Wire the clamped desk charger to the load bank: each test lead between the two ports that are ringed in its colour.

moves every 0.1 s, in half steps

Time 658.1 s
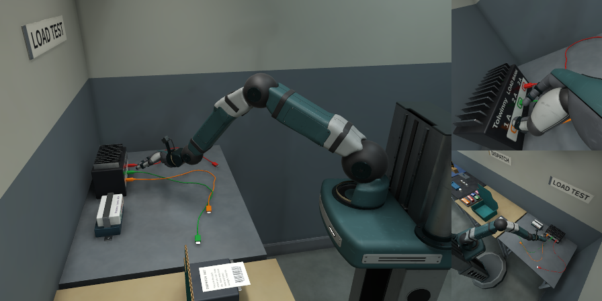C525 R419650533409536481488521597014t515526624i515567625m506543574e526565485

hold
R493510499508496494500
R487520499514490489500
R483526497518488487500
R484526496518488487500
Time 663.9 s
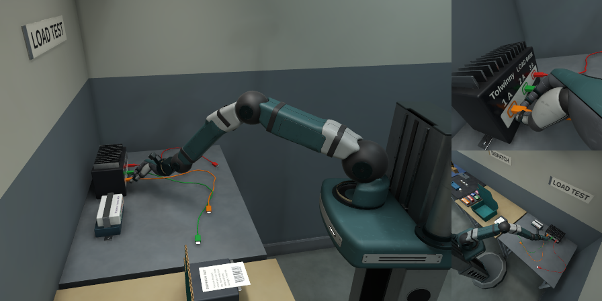C525 R411664531420555478474501597000t514537623i516558625m506545563e520578486

R503500497501500499500t501500500i500499500
R504498499t500498500i500502500
R504496499t500496500i500504500
R508492500t500492500i500506500m500500502
R514484503t500492500i500507499m500497504
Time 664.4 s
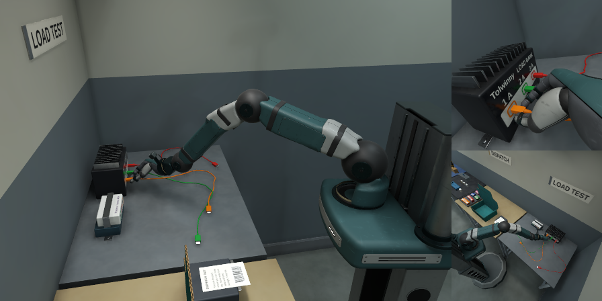C525 R412663531420556478474500596006t515533624i516563625m506545563e520576486

R518474507500502500500t500494501i500504500m500499507
R518466507m500500504
R520458505501502499500m500500506
R523452505m500500502
R520454503i499499500m500500502
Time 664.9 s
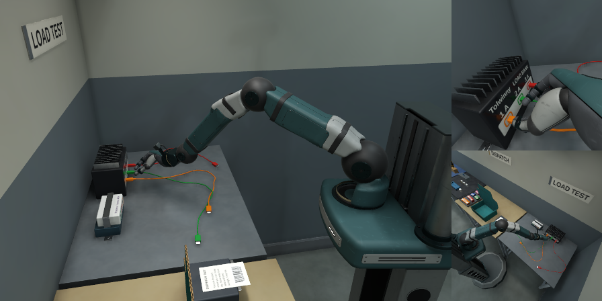C525 R417654533420556480475500597014t515527625i516568625m506543571e525566485

R516464501m500500502
R507478501
R504492501500500500500i500499500m500500502
Rm500501502
hold
